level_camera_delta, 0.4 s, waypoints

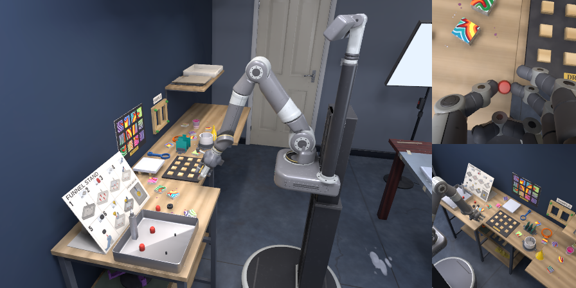R -74 865 1408, -46 88 7, 15 0 99, 18, tips 0 -21 176, 30 29 178, 0 20 177, -30 -25 119. Base. Camera 951, 0 43 90, 100 -1 0

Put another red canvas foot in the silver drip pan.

R473480363500481500485t500512495i500500501m500486495r500500501
